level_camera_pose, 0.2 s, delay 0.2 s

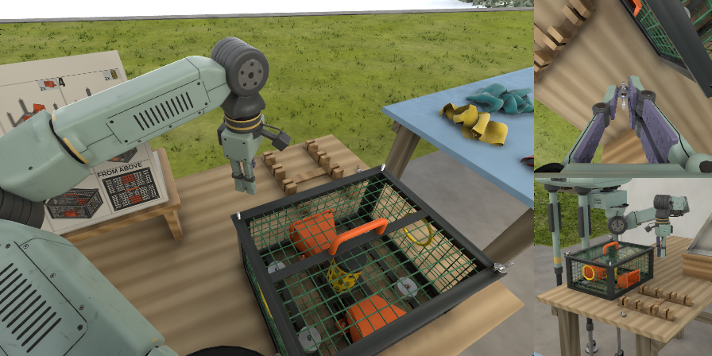R -42 390 393, 0 100 2, -30 2 -95, 14. Base. Head -24 44. Camera 550, 0 69 72, 100 0 0
R490598348500600502470502405014 B500500500 E500500

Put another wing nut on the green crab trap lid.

R485581328500600500479500402000 E499500
